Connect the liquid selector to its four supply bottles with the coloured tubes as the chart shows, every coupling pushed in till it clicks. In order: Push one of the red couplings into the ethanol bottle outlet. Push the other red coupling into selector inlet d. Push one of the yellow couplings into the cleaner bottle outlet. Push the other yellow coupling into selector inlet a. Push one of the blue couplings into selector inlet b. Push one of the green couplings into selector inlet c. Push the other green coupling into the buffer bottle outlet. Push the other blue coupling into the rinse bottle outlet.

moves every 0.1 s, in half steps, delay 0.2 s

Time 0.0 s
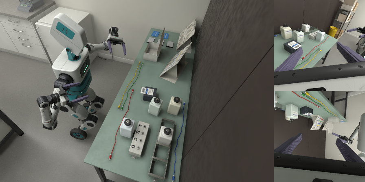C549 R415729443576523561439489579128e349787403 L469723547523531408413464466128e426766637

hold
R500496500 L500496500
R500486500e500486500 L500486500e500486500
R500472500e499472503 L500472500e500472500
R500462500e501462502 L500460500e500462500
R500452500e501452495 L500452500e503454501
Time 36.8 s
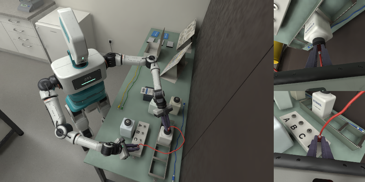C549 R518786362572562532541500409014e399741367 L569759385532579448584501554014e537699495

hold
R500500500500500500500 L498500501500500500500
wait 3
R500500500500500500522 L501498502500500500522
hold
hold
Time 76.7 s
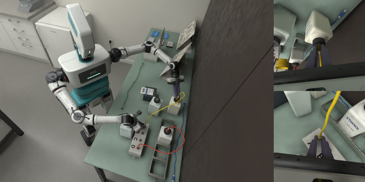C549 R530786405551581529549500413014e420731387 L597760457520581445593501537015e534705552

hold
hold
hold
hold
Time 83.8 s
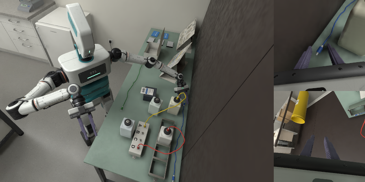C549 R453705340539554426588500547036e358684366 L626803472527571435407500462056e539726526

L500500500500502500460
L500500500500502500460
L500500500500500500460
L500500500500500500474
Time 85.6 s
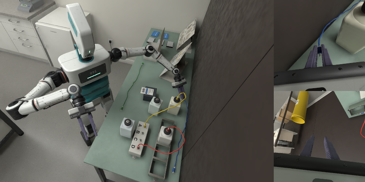C549 R453705340539554426588500547036e358684366 L622790483537571440415501448015e535710550

L499406539506496506500
L500406537507498505500
L502406536508498507500
L502406536508498507500
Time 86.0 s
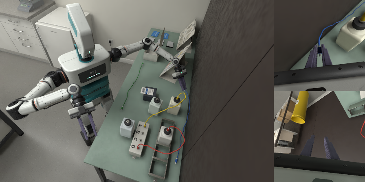C549 R453705340539554426588500547036e358684366 L621770493538574444417500444015e529701560

L502404536507498505500
L501404534506498503500
L500404532
L499404531
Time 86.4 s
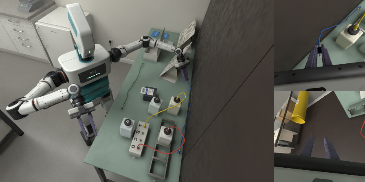C549 R453705340539554426588500547036e358684366 L621749501536578449418500442015e527699563

L500402532496500498500
L500402532493498495500
L499402531490498494500
L499400531488500491500
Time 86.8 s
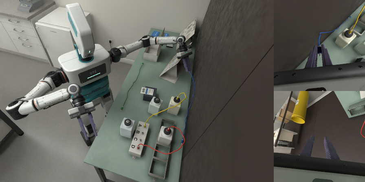C549 R453705340539554426588500547036e358684366 L621727508536579450419500442015e528699561

L496400530485500490500
L494400529484498488500
L486402529484498488500
L475404528487496489500
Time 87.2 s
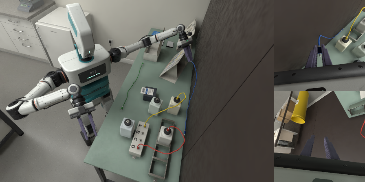C549 R453705340539554426588500547036e358684366 L620705515541571443419500441015e530698559

L461412529488494491500
L444424527488490491500e476502539
L428434527489488493500e460512555
L418446526492488493500e457514557
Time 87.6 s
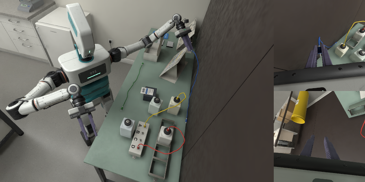C549 R453705340539554426588500547036e358684366 L614684522548562438421500439015e530697558

L419456523492490493500e457516550
L426468519493492495500
L433478515495492499500
L444482511496492498500
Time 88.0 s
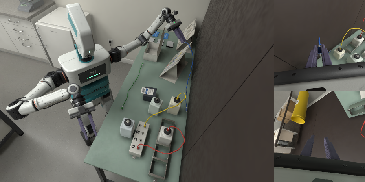C549 R453704340539554426588499547036e358684366 L598672528558554439428501431015e520700570

L452486509496494498500
L460488507497496499500
L471492505497496499500
hold
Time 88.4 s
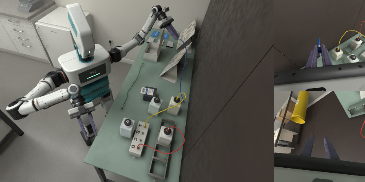C549 R453705340539554426588500547036e358684366 L585667530564551442432500426015e514703576

hold
L500500500
hold
hold
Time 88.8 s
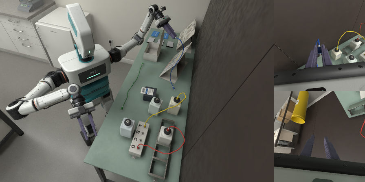C549 R453705340539554426588500547036e358684366 L581666531565550442434499425015e512703577

hold
hold
hold
hold
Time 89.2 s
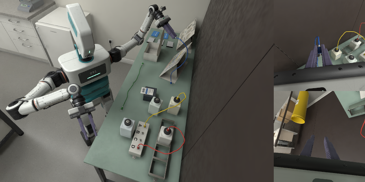C549 R453705340539554426588500547036e358684366 L581666531565550442434500425015e512703577

hold
hold
hold
hold
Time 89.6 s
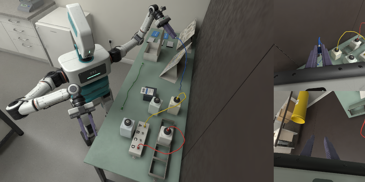C549 R453705340539554426588500547036e358684366 L581666531565550442434500425015e512703577

hold
hold
hold
hold
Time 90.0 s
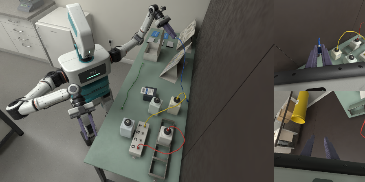C549 R453705340539554426588500547036e358684366 L581666531565550442434500425015e512703577

hold
hold
hold
hold
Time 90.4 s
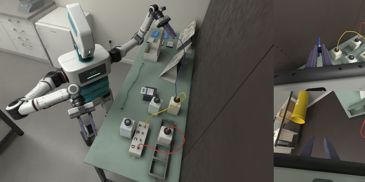C549 R453705340539554426588500547036e358684366 L581666531565550442434500425015e512703577

hold
hold
hold
hold
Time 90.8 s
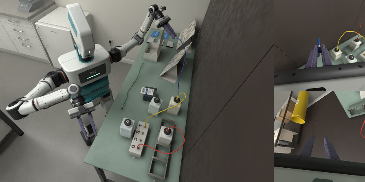C549 R453705340539554426588500547036e358684366 L581666531565550442434500425015e512703577

hold
hold
hold
hold
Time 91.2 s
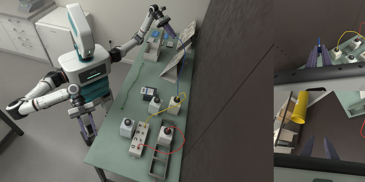C549 R453705340539554426588500547036e358684366 L581666531565550442434500425015e512703577

hold
hold
hold
hold
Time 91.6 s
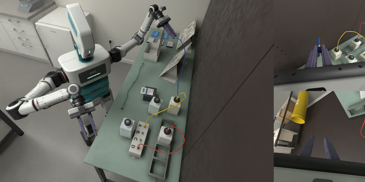C549 R453705340539554426588500547036e358684366 L581666531565550442434500425015e512703577

hold
B496500499
B488500498
B477500496
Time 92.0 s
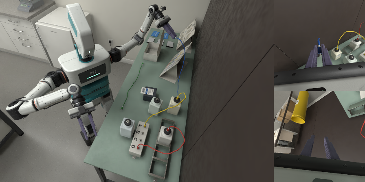C549 R453705340539554426588500547036e358684366 L581666531565550442434500425015e512703577

B465500493
L498498504 B455500491
B448501489
B442501488
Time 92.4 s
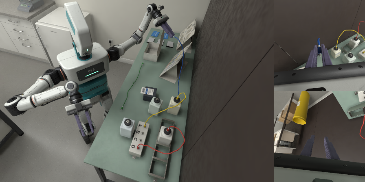C549 R446705347538554425589500545036e351684374 L576667536564550442433500426015e508703583

B438501488
B435501487
B435501487
B437500487
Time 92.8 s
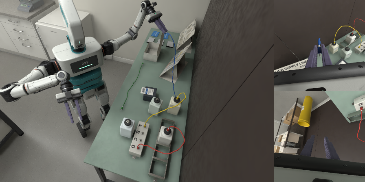C549 R426705366536554424591500542036e332684396 L563667550562550439430500428015e496703599

B441500488
B446501489
B453501491
B461500492
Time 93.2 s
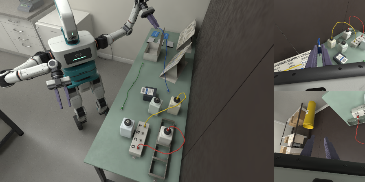C549 R404704388533554422592499539036e311684422 L548666567559550437427500431015e484703618

B471500494
B482500496
hold
hold
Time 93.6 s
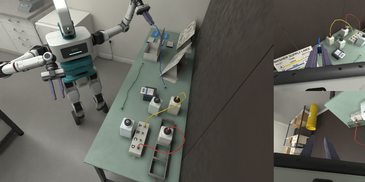C549 R391704403531554422593499536036e299684438 L539666578558550435426499433015e476703631

hold
hold
hold
hold
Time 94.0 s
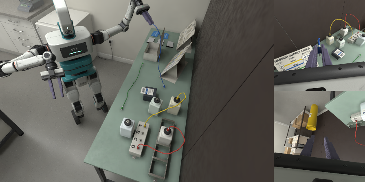C549 R390705403531554422593500536036e298684440 L539667578558550435425500433015e476703632

hold
hold
hold
hold
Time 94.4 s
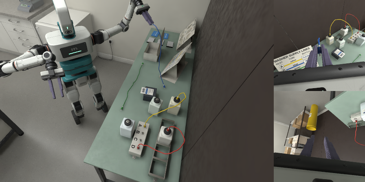C549 R390705404531554422593500536036e298684440 L539666578558550435425500433015e476703632

L460500491e474500524
L416502479498500501500e458502535
L392502467495500507500e453502538
L387504459488504516500e463502528
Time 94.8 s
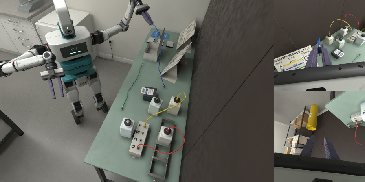C549 R390705404531554422593500536036e298684440 L536667578558550435425499433015e473703634

L388512449485506522500e480504514
L390514441484504528500e495502503
L395516433486504531500
L400522426485506534500
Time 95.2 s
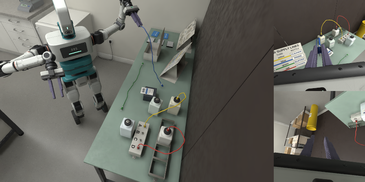C549 R390705404531554422593500536036e298684440 L512668569553550431426488434015e465704640

L409532416484504537500
L418538413488504539500
L434548409490504543500
L452558403491502544500
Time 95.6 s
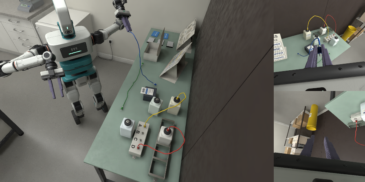C549 R390705404531554422593500536036e298684440 L491673552539553425431463438015e465703640

L468568403494498547500
L481574405500498548500e532484475
L490580409504496548500e542486465
L494584413511492547500
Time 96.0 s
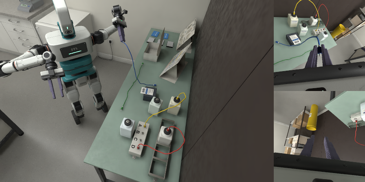C549 R390705404531554422593500536036e298684440 L480685532520558421447439441015e469700637

L496586417517488546500
L497588419520486544500
L494592421524484542500
L493592423529480539500
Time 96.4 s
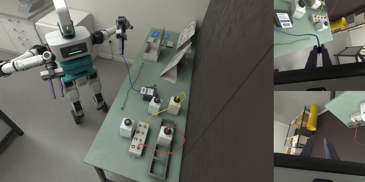C549 R390705404531554422593500536036e298684440 L479703513501568427474429434015e481696626

L491592424535476533500e565542364
L491594427539474528500e548542358
L490594430541472520500e531538360
L488596431543470515500e516530362
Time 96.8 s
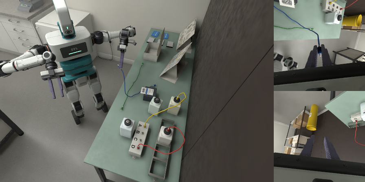C549 R390704404531554422593500536036e298684440 L477723496488581442505442418015e496703601

L488596431542466508500e502516366
L489594433540466502500e489518372
L488594435539466496500
L489596437536466491500
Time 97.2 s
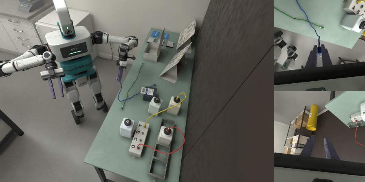C549 R390705404531554422593500536036e298684440 L475742483485592464527469409015e500709571

L489596437533466486500
L489596437530466483500
L488596438526470481500
L486596439522472478500
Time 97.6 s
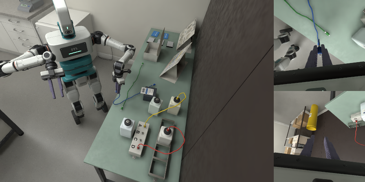C549 R390705404531554422593500536036e298684440 L473765467495600493553497415015e493713543

L485596442518474478500
L483592445511478480500
L484576456507486484500
L488556470503492489500
